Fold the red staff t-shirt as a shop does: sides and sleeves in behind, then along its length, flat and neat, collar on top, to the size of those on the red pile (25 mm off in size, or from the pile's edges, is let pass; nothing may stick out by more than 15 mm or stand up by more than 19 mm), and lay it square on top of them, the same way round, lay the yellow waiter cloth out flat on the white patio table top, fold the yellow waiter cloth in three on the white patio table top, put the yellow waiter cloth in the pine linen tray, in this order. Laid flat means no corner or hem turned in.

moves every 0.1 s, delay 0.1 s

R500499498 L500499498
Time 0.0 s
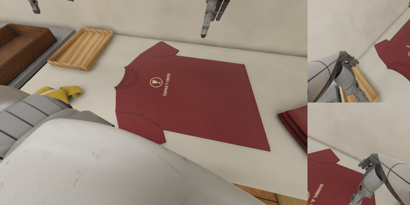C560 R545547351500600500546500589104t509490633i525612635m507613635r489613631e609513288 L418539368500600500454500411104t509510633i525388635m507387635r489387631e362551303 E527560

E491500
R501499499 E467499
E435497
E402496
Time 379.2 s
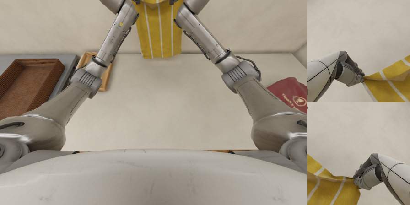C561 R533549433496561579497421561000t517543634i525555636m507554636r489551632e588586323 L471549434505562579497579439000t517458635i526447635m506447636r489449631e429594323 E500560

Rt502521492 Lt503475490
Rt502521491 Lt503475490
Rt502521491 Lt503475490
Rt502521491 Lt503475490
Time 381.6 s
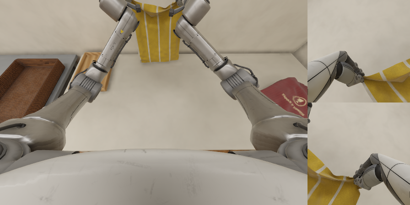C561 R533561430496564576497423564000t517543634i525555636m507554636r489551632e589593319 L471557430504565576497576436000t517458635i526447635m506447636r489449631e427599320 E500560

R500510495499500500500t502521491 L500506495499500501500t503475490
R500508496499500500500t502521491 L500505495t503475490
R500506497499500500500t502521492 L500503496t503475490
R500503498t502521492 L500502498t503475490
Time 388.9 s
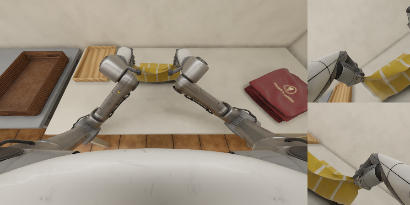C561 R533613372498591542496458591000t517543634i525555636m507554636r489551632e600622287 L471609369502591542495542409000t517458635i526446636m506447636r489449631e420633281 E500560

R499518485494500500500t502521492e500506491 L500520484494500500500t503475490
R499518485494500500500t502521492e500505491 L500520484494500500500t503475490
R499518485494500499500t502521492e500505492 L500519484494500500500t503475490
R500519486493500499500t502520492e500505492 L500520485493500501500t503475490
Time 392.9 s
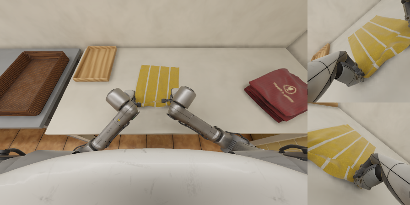C561 R531653335499600493506507600000t517544634i525555636m507555636r489551632e594635264 L468654332499600493494493400000t517457635i526446636m506447636r489449631e417642251 E500560

Rt502520492 Lt503476490
Rt502520492 Lt503476490
R499500499t502520492 Lt503476490
Rt502520492e502496501 L500500499t503476490
R500500499t502520492e503493499 Lt503476490e498494498
Rt502520492e502491496 Lt503476490e498490496
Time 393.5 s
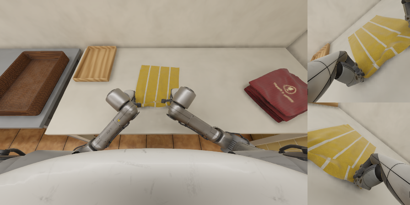C561 R531654335500600493506507600000t517544634i525555636m507555636r489551632e595635264 L468654332499600493494493400000t517457635i526446636m506447636r489449631e417642251 E500560

R500500499t502520492e502488494 Lt503476490e498488494
Rt502520492e502486493 Lt503476490e498485493
Rt502520492e502484493 Lt503476490e498483492
Rt502520492e502482492 Lt503476490e498481492
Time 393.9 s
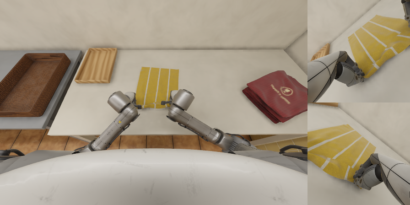C561 R531660335500600493506508600000t517544634i525555636m507555636r489551632e596635262 L468660332499600493494493400000t517457635i526446636m506447636r489449631e416641248 E500560

Rt502520492e502481492 Lt503476490e498480492
Rt502520492e501481492 Lt503476490e498480492
Rt502520492e501481493 Lt503476490e499480492
Rt502520492e501481494 Lt503476490e499480493
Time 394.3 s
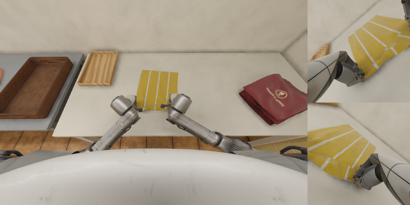C561 R531669335500600492506508600000t517544634i525555636m507555636r489551632e596635259 L468669332499600493494493400000t517457635i526446636m506447636r489449631e415641244 E500560

Rt502520492e500482494 Lt503476490e499481494
Rt502520492e500484495 Lt503476490e500482495
R500499499t502520492e500486496 Lt503476490e500485496
Rt502520492e500488497 Lt503476490e500487497
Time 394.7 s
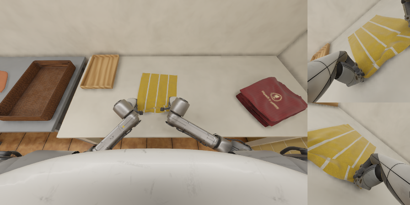C561 R531677335500600492506508600000t517544634i525555636m507555636r489551632e596636256 L468677332499600493494493400000t517457635i526446636m506447636r489449631e415642242 E500560

R500498499t502520492e499491497 Lt503476490e500490498
Rt502520492e499494498 L500498499t503476490
Rt502520492 Lt503476490
Rt502520492 Lt503476490
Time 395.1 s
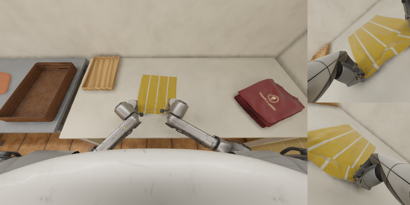C561 R531681335500600492506508600000t517544634i525555636m507555636r489551632e596637255 L468681332499600493494493400000t517457635i526446636m506447636r489449631e415642241 E500560

Rt502520492 Lt503476490
Rt502520492 Lt503476490
Rt502520492 Lt503476490
Rt502520492 Lt503476490
R500499498t501514494i498492497m499497498r500505500 L500499498t502482493i497509497m500502498r500496501
R500499497t499497499i500509501m500511500r499517501 L500499497t499501498i499493500m501488500r500484502
R500499496t497481500i501521500m500519500r500527500 L500499496t497518499i500477500m501479500r500475501
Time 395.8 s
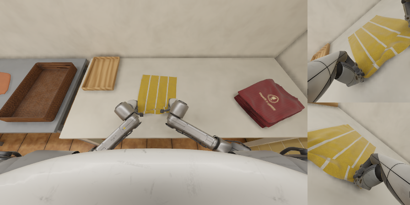C561 R531681335499600493506507600000t517544633i525557636m507557635r489557632e596637255 L468681332499600493494493400000t517457634i526444636m506445635r489443632e415642241 E500560

R500499495t496476501i500525500m500524501r500521500 L500499496t496523500i501477500m500476501r500473501
R500499495i499519499m500517500r500509499 L500499496t496521500i499482499m500486499r500485499
R500500496r500507499 L500499495t498510500i499491499m500491499r500493499
R500500496t500498500 L500499495t500503500
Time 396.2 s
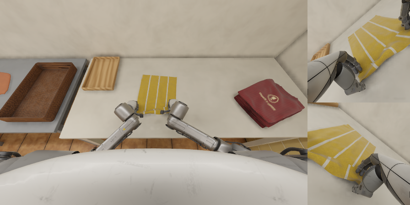C561 R531681333499600493506507600044t514521634i525581635m507580636r489577631e596637254 L468681330499600493494493400042t514480634i525421635m507422635r489419632e415642239 E500560

R500499496 L500500496r500499499
R500498496 L500498497
R500496497 L500496498
R500491498 L500491498
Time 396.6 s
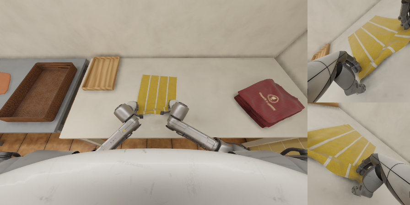C561 R531680332499600493506507600044t514521634i524582635m507581635r489582631e596638253 L468680329499600493494493400045t514480634i525419635m507419635r489418631e415642238 E500560

R500486498 L500486498
R499483501 L500483500499500500500
R499481504499501500500 L501482504
R498483510498502500500 L502483510498501500500
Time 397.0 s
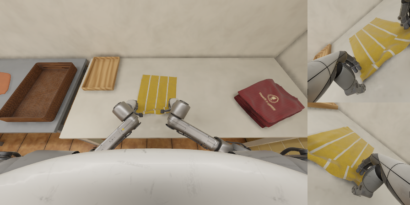C561 R530673333499600492507508599044t514521634i524582635m507581635r489582631e596637255 L468674330499600492494492400045t514480634i525419635m507419635r489418631e415643241 E500560

R497486515497502500500e493497522 L502486515497503500500
R497489516497502500500e493497523 L502489517496503500500
R498492515497502500500 L502492516497502500500
R499495511497502500500 L502495511498502500500
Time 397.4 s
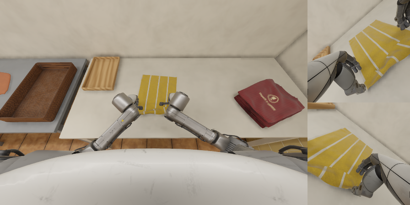C561 R529669339499599488510512599044t514521634i524582635m507581635r489582631e593636263 L469669336499599487490487401045t514480634i525419635m507419635r489418631e417642251 E500560

R499497507 L501497506
R499497503 L501497503
L500498500500500500500
hold
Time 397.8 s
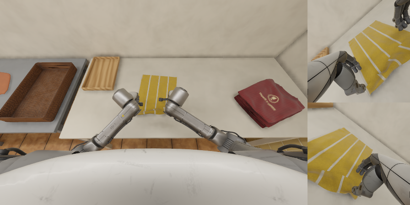C561 R529668341499599486511514598044t514521634i524582635m507581635r489582631e591636266 L470668339499599486489486402045t514480634i525419635m507419635r489418631e417642254 E500560

hold
R500501500i500499500 L501500499m500499501
R500502501499501500500t499496500i500503500m500504500r500503500 L502502498499500500500t499504500i500496501m500495501r500496500
R499503502t499493500i500506500m500507500r500507500 L505504496t499507500i500492500m500492500r500493500
R499505502499500500500t498490500i500510500m500510500r500510500 L507505495499500501500t498510500i500490500m500490500r500490500
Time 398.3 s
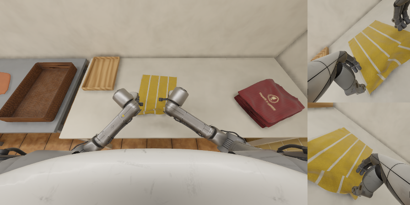C561 R529669342498599485511515598048t513519634i524583635m507583635r489583631e590636266 L470669338499599485489485402049t513482634i525417636m507416636r489416631e418642254 E500560

R499508502499500500500t499491500i500509500m500509500r500509500 L507507494498500501500t499509500i500491500m500492500r500491500
R499509502499501500500 L507509493i500495500
R498510501499501500500 L507510492499501500500
R498510499499500500500 L505510492499501500500
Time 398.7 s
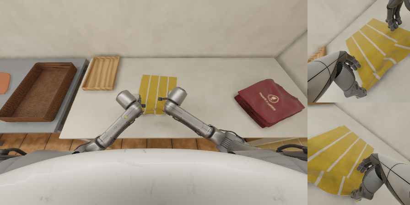C561 R528673343498599483512517598068t512509634i525593635m507593635r489593631e589637267 L473673336498599483489483402069t512492634i525407636m507407636r489406631e420643252 E500560

R499511497 L502511492e498500495
R499511496 L500511492e496500493
R499510495 L499510492e497500493
R499508494 L500509493
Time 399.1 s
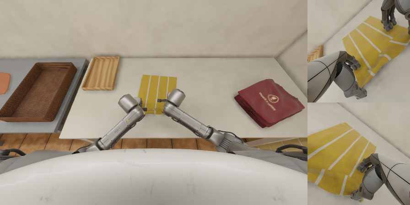C561 R528678342498598482512518598068t512509634i525593635m507593635r489594631e589637265 L474678332497598483488482402069t512492634i525407635m507407636r489406631e419643249 E500560

R500505495 L500506495
R500503496 L500503497
hold
R500500499 L499500499
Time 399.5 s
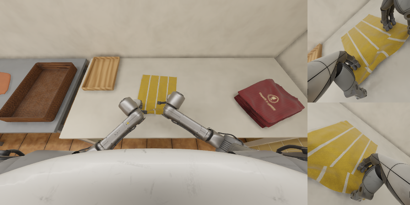C561 R528680341498598483512517598068t512509634i525593635m507593635r489594631e589638263 L474680331497598483488482402069t512492634i525407635m507407636r489406631e418643248 E500560

hold
hold
hold
R499499493500500501500 L500499495
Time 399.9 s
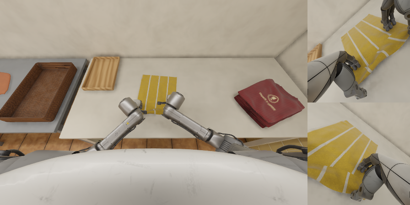C561 R528680341498598483512517598068t512509634i525593635m507593635r489594631e589638263 L474680331498598483488482402069t512492634i525407635m507407636r489406631e418643247 E500560

R498499487 L500498492
R498499484499500501500 L500498490
R499499484 L499499490
R499499485499500500500e503500494 L499500491
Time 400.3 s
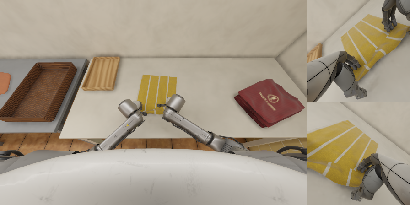C561 R527680335497598482512519598068t512509634i525593635m507593635r489594631e590639259 L474680327497598483488483402069t512492634i525407635m507407636r489406631e418643244 E500560

R498499486 L499500491499500500500
R498499486499500500500 L499499491
R498499485 L499499491
R498499484499500500500 L499499491
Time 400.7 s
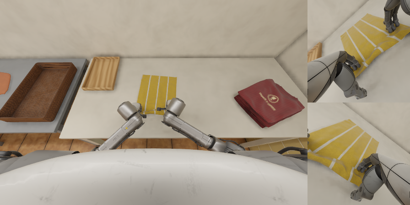C561 R526680329497598481512519597068t512509634i525593635m507593635r489594631e590639255 L473680324498598482488482402069t512492634i525407635m507407636r489406631e417643241 E500560

R498499484499500500500 L499499491
R499499485499500500500 L499499490
R499500486499500500500 L499500490499500500500
R498499485499500500500 L499500491
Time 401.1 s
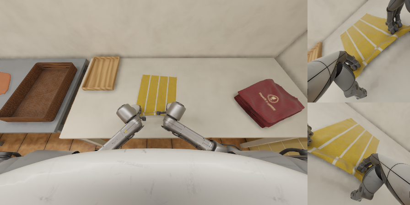C561 R526680322497598480512521597068t512509634i525593635m507593635r489594631e590640251 L473680320498598481488481402069t512492634i525407635m507407636r489406631e417643238 E500560

R498499484 L499499491
R498499485499500500500e502500494 L499499491
R498499486 L499499491
R499500485498500500500 L499499491
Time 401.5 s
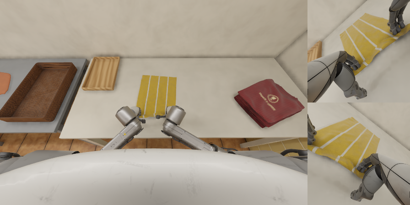C561 R525680316497598479512522597068t512509634i525593635m507593635r489594631e591640247 L473680317498598481488481403069t512492634i525406635m507407636r489406631e416643235 E500560

R499500484 L499499491499500500500
R498499485 L499500490
R498499485499500500500 L499500490
R498499485 L499499491
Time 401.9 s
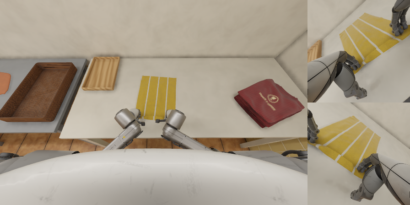C561 R524680310497597477512524596069t512509634i525593635m507593635r489594631e591641243 L472680313498598480488480403069t512492634i525406635m507407636r489406631e415643232 E500560

R498499485 L499499491
R498499485499500500500 L499500491
R499500485 L499500491
R499500485499500500500 L499499491499500500500
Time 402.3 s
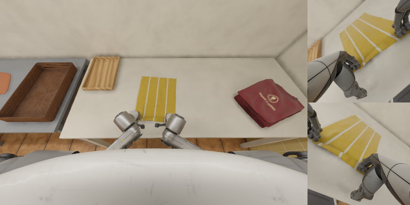C561 R523680304497597476512525596069t512509634i525593635m507593635r489594631e591641238 L472680309498598480488480403069t512492634i525406635m507407636r489406631e415642228 E500560

R498499485e503499494 L499498491
R499494489499500500500e502499498 L500495492
R500489494 L500490494
R500485498500499500500 L500484498501500500500e499500503
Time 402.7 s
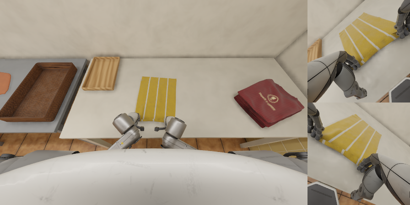C561 R523678299496597475512526596069t512509634i525593635m507593635r489594631e591641236 L471678306498598479488479403069t512492634i525406635m507407636r489406631e414642227 E500560

R500481501502499500500 L500480501502500500500e499501506
R500479504503500500500 L500480504503500500500e500501507
R499480506504500499500 L500481506504500500500
R500484506504500499500 L500484506504500499500
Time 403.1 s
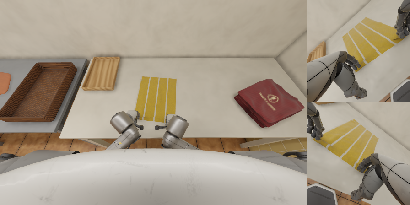C561 R523669301497598479511521597069t512509634i525593635m507593635r489594631e590641239 L471670308498599484488484402069t512492634i525406635m507407636r489406631e414642229 E500560

R500489505504500499500 L500488505504500499500
R500494502503500500500 L500493503503500500500
R500497500
hold
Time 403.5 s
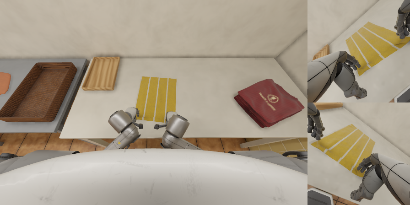C561 R523666303497599483512517598069t512509634i525593635m507593635r489594631e590641240 L471666310498599488488488401069t512492634i525406635m507407636r489406631e414642230 E500560

hold
hold
hold
L501500499
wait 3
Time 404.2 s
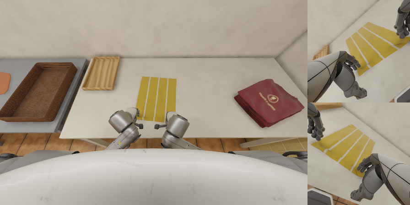C561 R523666303497598483512517598069t512509634i525593635m507593635r489594631e590641240 L472667310498599488488488401069t512492634i525406635m507407636r489406631e414642230 E500560

R500500501t500502500i500496500m499496500r500496500 L500500501t500498500i500504500m500504500r500504500
R501500503501500499500t501506500i500493500m499493500r500492500 L501500503501500500500t501494500i500507500m500507500r500507500
R501501506502500499500t501509500i500490500m500490500r500490500 L502500505t501491500i500510500m500510500r500510500
R502502508503500500500t502510500i500489500m500489500r500489500 L502501507502500500500t502490500i500511500m500511500r500511500
R502503510504500500500t502510500i500489500m500489500r500489500 L503503510503500500500t502490500i500511500m500511500r500511500
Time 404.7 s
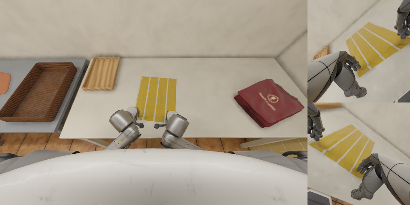C561 R523667305498599485512515598053t513515634i525585635m506585636r489585631e590641241 L472667312499599489488489401054t513486634i525415635m507415636r489414631e415642231 E500560

R502504512504500499500t502510500i500495500m500495500r500495500 L503505511503500499500t502490500i500505500m500506500r500510500
R502505512504500499500t501504500i500495500m500495500r500496500 L503505511503500499500t501491500i500505500m500506500r500505500
R502506512504500499500t501503500i500497500m500496500r500497500 L503506511503500500500t501497500i500504500r500503500
R502507512504500500500i500499500m500499500e506498506 L503506510503500500500i500501500m500501500
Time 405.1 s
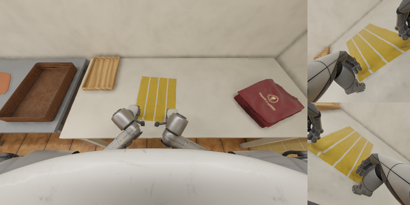C561 R524669311499600490512510599035t514525634i524576635m506576636r489577631e592641243 L474669317499600493488493401033t515474634i525424635m507425636r489425631e416643233 E500560

R503507511504500500500t501509498i500495499m500497499 L503508509t500495499i500504499m500502499
R503508510504500500500t500502500i500499500m500499500 L503509509502500499500t500499500i500501500m500500499
R502510509504500500500t500505499i500497499m500497499 L503509508503500499500t500498500i500502500m500501500
R501511508503500500500t500498501i500501501m500500501 L502510507503500500500t500501500i500499500
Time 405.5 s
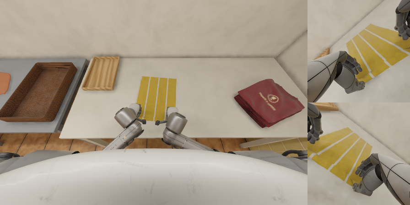C561 R525673316500600495512504599027t515529634i525573635m506573635r489574631e594640244 L475673322500600496488496401029t515472634i525427635m507426635r489426631e416643235 E500560

R501512506502500500500m500501500 L502511506503500500500
R501511505502500500500 L501511505
R501509504502500500500t500499500 L501510503e498499502
R501506503502500500500 L501506502501500499500
